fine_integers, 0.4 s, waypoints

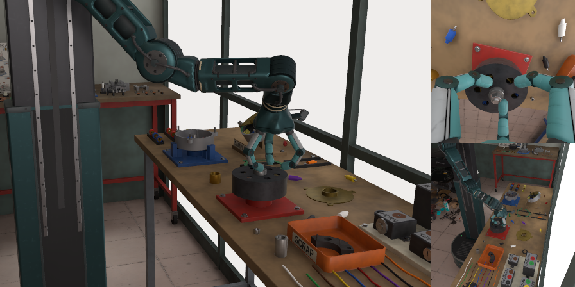R 278 450 95, 2 0 -100, 94 -34 1, 47, tips 0 -29 137, 26 15 136, -31 18 138. Base. Camera 1342 -156 480, -89 38 -26, 39 92 2
27756,44997,9533,25674,17988,236,4684,0,-2919,13655,2594,1498,13614,-3119,1801,13812,0,0,0

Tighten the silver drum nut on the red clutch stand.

25447,40302,9412,25768,18010,98,4253,0,-2996,13665,2511,1438,13519,-2467,1463,13584,-45,0,40
